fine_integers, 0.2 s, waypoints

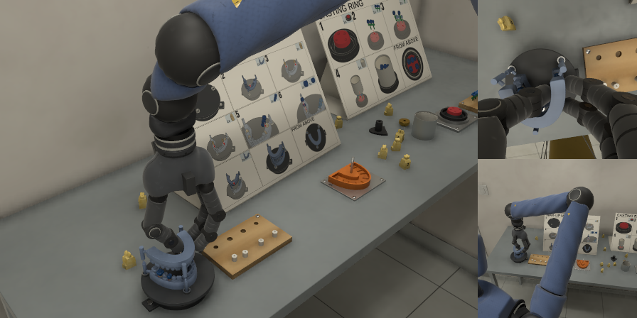R 578 142 91, -1 -1 -100, -1 -100 1, 11, tips 0 -17 176, 15 17 178, -15 16 178. Base. Camera -38 364 658, 75 -39 -54, -47 -88 -1
57800,14222,9149,31289,-202,-136,1082,0,-1703,17633,1517,1661,17786,-1517,1595,17790,0,0,0

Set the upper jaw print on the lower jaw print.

57817,14163,8653,31335,-204,-112,0,0,-997,17385,1517,1185,17556,-1517,1046,17584,0,-2,-3
